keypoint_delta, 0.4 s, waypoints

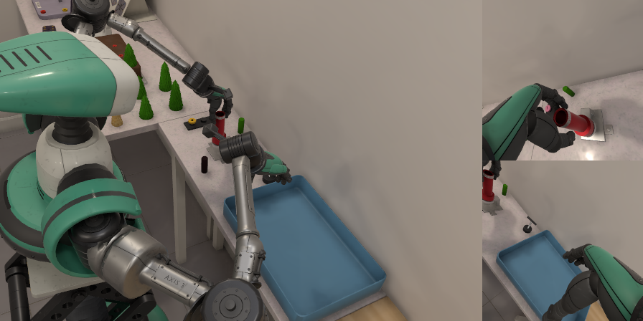R 98 791 790, 0 100 0, 68 0 74, 96, tips 15 -12 123, 21 106 124, 4 106 125, -13 107 122, -28 104 102. L -8 907 1213, -1 100 -1, -57 -1 -82, 40, tips 15 -19 125, 24 -74 126, 6 -74 125, -10 -40 66, -22 -39 59. Base. Camera 1057, 5 67 74, 100 -7 0

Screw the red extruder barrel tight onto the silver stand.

R501500499500501500500501500 L501499500552500506451499498t500494500i500506500m500505500r500500500l500500500 B500500500
